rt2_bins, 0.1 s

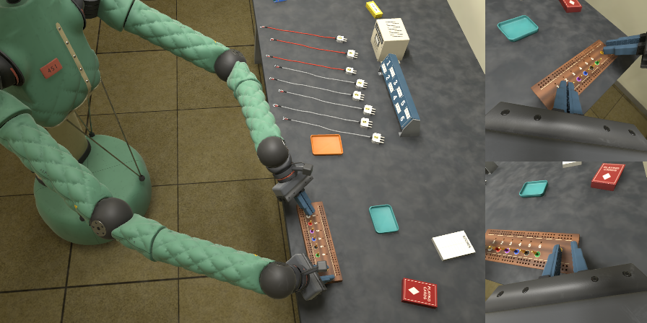R 1170 -171 831, 45 62 -64, 81 -59 0, 20. L 1050 -26 851, 72 -21 -67, -27 -96 0, 2. Camera 1191 -701 2075, -27 49 -83, 88 48 1

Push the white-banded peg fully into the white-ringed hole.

0 128 128 128 128 128 128 209 128 128 127 128 128 128 255
